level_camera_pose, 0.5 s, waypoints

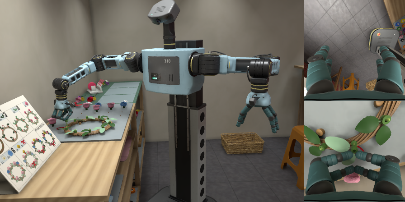R -542 459 1412, -9 99 4, -40 0 -92, 3, tips 19 -10 109, 19 10 109, -19 6 108, -19 -7 108. L 390 354 927, 0 100 0, -79 0 62, 112, tips 19 66 131, 19 -66 131, -19 -66 131, -19 66 131. Base. Camera 513, -1 25 97, 100 5 0
R364615603491599504460500408003t500500500i500500500m500500500r500500500 L597588482500600500421500562112t500500500i500500500m500500500r500500500 B500500500

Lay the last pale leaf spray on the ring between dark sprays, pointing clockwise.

R364619603491599504460500408000t500502499i500495496m500499499r500501499
